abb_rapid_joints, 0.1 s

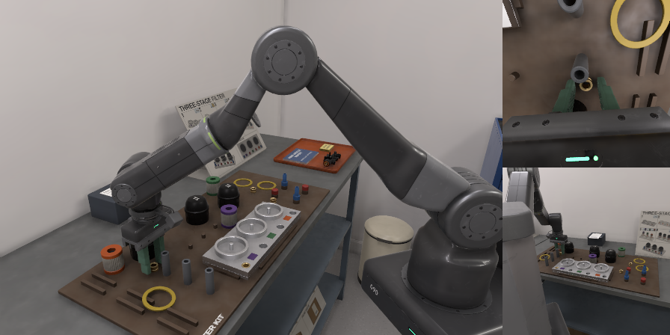R joints 20 59 63 0 58 27, 628 -271 29, 0 0 -100, 73 68 0, 34. Torso joints 493. Base. Camera 615 435 543, -28 -88 -38, -95 30 0
MoveAbsJ [19.6,59.3,62.6,0.0,58.0,27.3], vmax, fine, tool0;
g_MoveTo 33.6;
Set_torso [493.4];
Set_base [0.0,0.0,0.0];

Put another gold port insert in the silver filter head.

g_MoveTo 10.5;
Set_base [0.1,0.0,0.0];
